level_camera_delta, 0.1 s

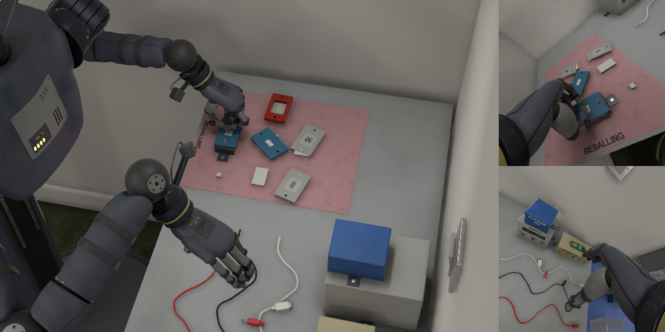R -110 1259 774, 0 100 0, 91 0 -42, 96, tips 15 -12 123, 21 106 124, 4 106 125, -13 107 122, -28 104 102. L -116 1503 1287, -2 100 -9, -97 0 23, 5, tips 18 -32 106, 18 -60 108, 6 -45 63, -11 -43 56, -22 -42 51. Base. Camera 1539, -3 79 61, 100 4 0

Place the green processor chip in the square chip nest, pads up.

R500500500 L500503500500500500495t500496498i501505498m500500500r500500500l501501500 B500500500
